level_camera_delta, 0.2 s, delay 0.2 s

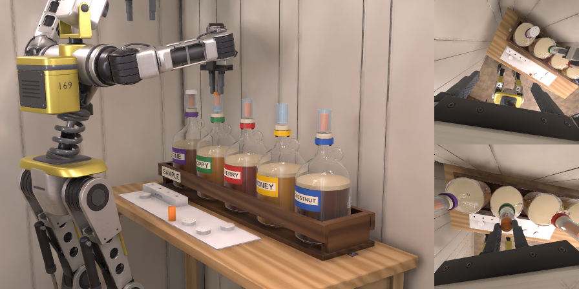R -3 184 2057, 0 100 0, 83 0 -56, 24. L -280 -82 2163, -1 100 0, 77 0 -64, 110. Base. Camera 589, 0 18 98, 100 1 0

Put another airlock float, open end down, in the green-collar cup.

R500501500500500500515 L500500500 B500500500
